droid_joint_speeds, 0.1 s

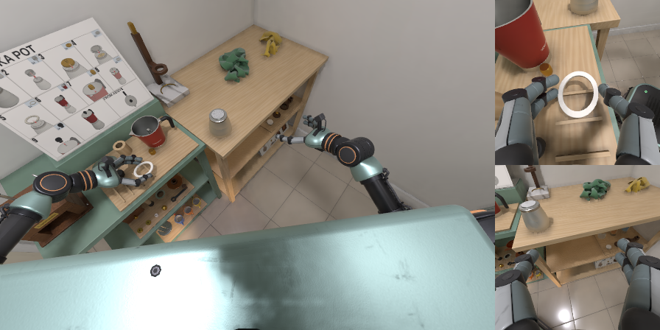R joints -14 33 123 47 -42 74, 519 -231 912, 78 43 -45, 48 -88 0, 118, tips 0 -68 145, 12 67 147, -12 67 147. L joints -20 60 102 103 -43 17, 463 346 836, 50 -59 -63, -82 -57 -11, 59, tips 0 40 146, 12 -35 147, -12 -37 147. Torso joints 687. Base. Camera 115 -7 1430, 46 -6 -88, -13 -99 0

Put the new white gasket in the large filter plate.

[0.00, 0.00, 0.00, 0.00, 0.00, 0.00, 0.07, 0.000, 0.000, 0.000, 0.000, 0.000, 0.000, 0.000, 0.000, 0.000, 0.82, -0.76, -0.01, -0.84, -1.00, 0.33, 0.55, 0.000, 0.000, 0.000, 0.000, 0.000, 0.000, 0.000, 0.000, 0.000, 0.000, 0.000, 0.000, 0.00]
